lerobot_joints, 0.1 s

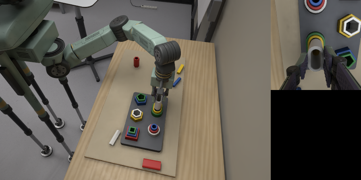R joints -33 110 75 84 71 106 36, 741 -116 145, 0 -1 -100, -100 4 0, 27. Torso joints 587. Base. Camera 724 -618 820, -10 61 -79, 98 17 0
{"j1.pos": -32.7, "j2.pos": 110.1, "j3.pos": 74.6, "j4.pos": 83.7, "j5.pos": 70.5, "j6.pos": 106.4, "j7.pos": 35.8, "grip.pos": 23, "t1.pos": 586.8, "forward.pos": 0.0, "left.pos": 0.0, "turn_left.pos": 0.0}

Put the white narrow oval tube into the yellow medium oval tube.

{"j1.pos": -33.0, "j2.pos": 109.7, "j3.pos": 74.8, "j4.pos": 84.6, "j5.pos": 71.1, "j6.pos": 105.7, "j7.pos": 35.6, "grip.pos": 16, "t1.pos": 586.8, "forward.pos": 0.0, "left.pos": 0.0, "turn_left.pos": 0.0}
